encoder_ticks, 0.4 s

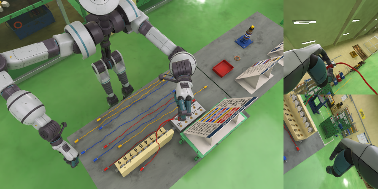R joints 16 108 -27 109 69 -25 9, 578 -651 324, 20 -38 -90, 94 34 7, 13, tips 21 34 153, 23 81 155, 9 54 93. L joints 87 10 -38 81 37 -42 19, 874 -143 779, 68 -53 -51, -41 30 -86, 2, tips 24 -41 133, 27 -72 135, 9 -56 79. Torso joints 562. Base. Camera 1021 -468 1580, -38 30 -88, 62 78 0
2228,3280,1743,3290,2831,1761,2145,13,21,34,153,23,81,155,9,54,93,3036,2159,1616,2974,2475,1571,2265,2,24,-41,133,27,-72,135,9,-56,79,562,0,0,2048

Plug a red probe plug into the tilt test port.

2231,3282,1740,3291,2831,1765,2146,14,22,34,154,23,82,155,9,55,93,3105,2047,1608,2846,2431,1616,2263,0,25,-46,131,28,-67,133,9,-56,79,562,0,0,2048
